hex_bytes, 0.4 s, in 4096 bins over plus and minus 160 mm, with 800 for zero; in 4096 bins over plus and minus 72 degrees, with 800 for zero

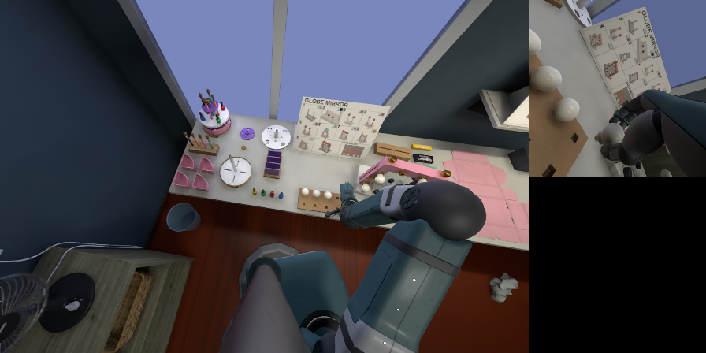R 388 814 253, 40 90 14, 7 -19 98, 29, tips 14 23 124, 25 68 126, 6 67 125. Base. Head 80 67. Camera 913, 0 92 39, 100 0 0

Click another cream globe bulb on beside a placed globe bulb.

4A27007C68299ABB85D7F80980D7FF800800800800800800800800800800800
